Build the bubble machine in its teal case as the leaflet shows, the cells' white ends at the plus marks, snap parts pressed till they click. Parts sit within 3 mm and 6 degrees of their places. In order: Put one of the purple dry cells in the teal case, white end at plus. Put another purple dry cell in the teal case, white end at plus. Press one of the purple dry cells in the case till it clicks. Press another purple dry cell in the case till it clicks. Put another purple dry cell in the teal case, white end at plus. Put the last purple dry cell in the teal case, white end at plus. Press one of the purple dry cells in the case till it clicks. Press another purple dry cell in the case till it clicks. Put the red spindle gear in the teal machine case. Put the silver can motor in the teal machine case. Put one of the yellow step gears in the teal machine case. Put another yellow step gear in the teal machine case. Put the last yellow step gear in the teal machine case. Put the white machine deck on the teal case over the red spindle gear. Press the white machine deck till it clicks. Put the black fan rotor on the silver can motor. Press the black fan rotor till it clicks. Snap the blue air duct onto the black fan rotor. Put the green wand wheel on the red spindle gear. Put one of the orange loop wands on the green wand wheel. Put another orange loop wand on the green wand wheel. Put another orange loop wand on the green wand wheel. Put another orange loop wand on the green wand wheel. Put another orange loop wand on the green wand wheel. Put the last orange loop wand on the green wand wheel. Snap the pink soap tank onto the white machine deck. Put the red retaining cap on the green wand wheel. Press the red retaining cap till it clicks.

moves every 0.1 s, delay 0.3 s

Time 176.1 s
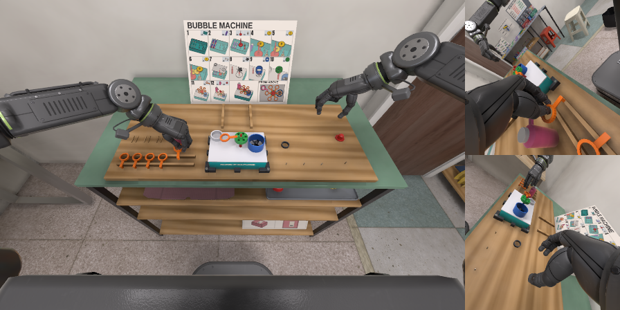C555 R571594355499600500407499536046t513510604i520569605m505569606r492534556l482534549e618548279 L462611337506600504401505510000t512466605i520455605m505456606r492466551l482467546e389551287 E500554

L561481522501482499500i499505498l500500499
L561488522501482499500m500505497r500499499
L559495520501483499500e553479526
L546504515501486499500
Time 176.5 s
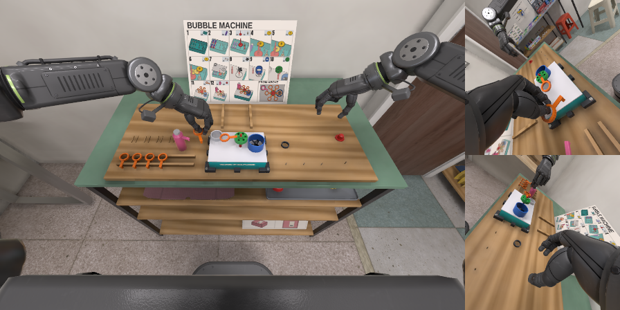C555 R571593355499600500407499536046t513510604i520569605m505569606r492534556l482534549e618548279 L482599345505600504401505488000t512466605i520455606m505455606r492465550l482466545e403540298 E500554

L530511510501490500500
L514511505501494500500
hold
Lt501491497i499504499m500504498r500500499
